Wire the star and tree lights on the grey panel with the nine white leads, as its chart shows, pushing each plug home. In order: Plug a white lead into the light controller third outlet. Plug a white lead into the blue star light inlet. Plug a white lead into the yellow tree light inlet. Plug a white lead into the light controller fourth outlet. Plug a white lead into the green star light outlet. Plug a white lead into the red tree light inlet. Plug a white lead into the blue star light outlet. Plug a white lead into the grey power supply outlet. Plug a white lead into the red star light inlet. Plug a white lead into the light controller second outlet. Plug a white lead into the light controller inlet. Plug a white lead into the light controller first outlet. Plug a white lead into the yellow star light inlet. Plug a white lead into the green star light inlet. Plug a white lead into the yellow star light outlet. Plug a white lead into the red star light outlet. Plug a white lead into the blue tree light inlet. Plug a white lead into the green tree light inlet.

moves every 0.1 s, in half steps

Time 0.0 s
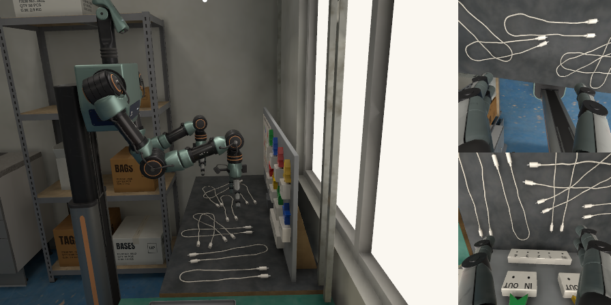C515 R504634560500600500492500600126t500425646i512574647m488574647e427593552 L465634656500600500508500400126t500575645i512426647m488426647e390602647

R497498500 L497498500
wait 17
R499498498t500501500i500499500m500499500 L496498501499502498500t500499500i500501500m500501500
R496498491t500509500i500491500m500491500 L485498506500512493500t500491500i500509500m500509500
R493498480500500503500t500512500i500488500m500488500 L469498512501526487500t500488500i500512500m500512500
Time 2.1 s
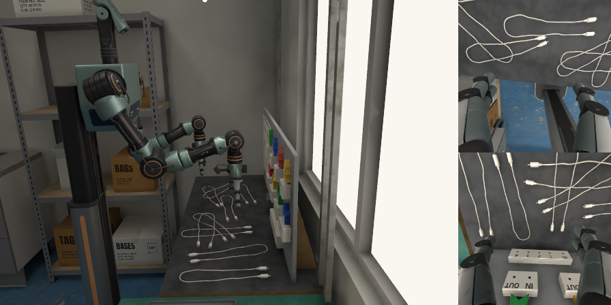C515 R504634559500600500492500600121t500430646i512568647m488568647e427593552 L463634657503600500502500400122t500570646i512431647m488431647e388602648

R489496471t500511500i500489500m500489500 L457498519499540478500t500489500i500511500m500511500
R490496465t500508499i500490499m500490499 L452498522499550474500t500492500i500511500m500511500
R486498461501500492500t500507500i500489500m500489500 L451496521498558484500t500493500i500511500m500511500
R484498454502500482500t500506500i500489500m500489500 L452496519499564498500t500494500i500511500m500511500
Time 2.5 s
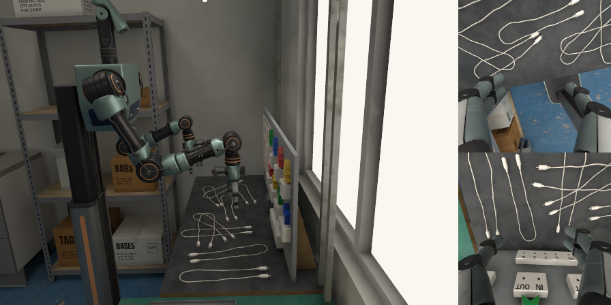C515 R502634552502600500492500600096t500442646i512554647m488554647e425595546 L454634661515599495466501406096t500559646i512445647m488445647e371601660

R484498450503500473500t500506500i500488500m500488500 L458498520502566506500t500494500i500511500m500511500
R484498447502500469500t500507499i500489496m500489496 L460498519503566508500t500493500i500511497m500511497
R483498446502500469500t500508500i500489492m500489492 L463498517505564506500t500493500i500511493m500511493
R482498444502500469500t500508500i500487485m500487485 L462496515505566506500t500492500i500512487m500512487
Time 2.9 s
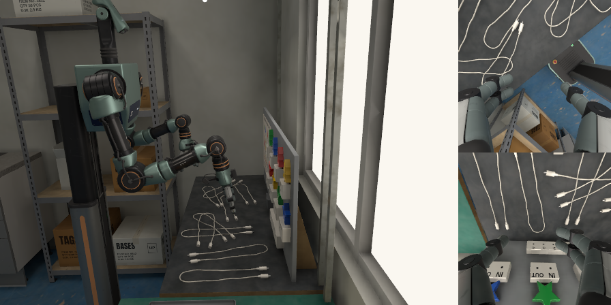C515 R499634541523597502492500600073t500450645i512539641m488539641e412600535 L446633665507600493427500432074t500551646i512460642m488460642e366598675

R483496446502500472500t500509497i500488487m500488487 L462496515506566505500t500492497i500512486m500512486
R480496445502500476500t500509494i500489492m500489492 L464498516506566505500t500491494i500511491m500511491
R479496446501500484500t500509490i500490497m500490497 L466498515507566503500t500491491i500511496m500511496
R477498448501500492500t500512486i500489499m500489499 L464498516506568501500t500490488i500510499m500510499
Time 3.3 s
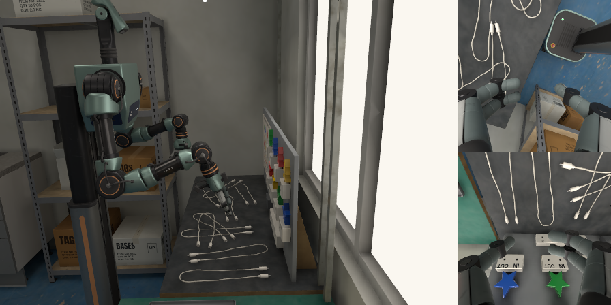C515 R496633530537593502492500600047t500462638i512526631m488526631e399600518 L439633668502600496404500473049t500539639i512474631m488474631e363594682

R469496453t500511489i500494499m500494499 L464498516503568500500t500489489i500506499m500506499
R460496462t500508494i500495500m500495500 L466498517501566502500t500491492i500506499m500506499
R451496476t500506498 L463496517500568500500t500493497
R447496489t500505500 L464496516500568500500t500494499i500503500m500503500
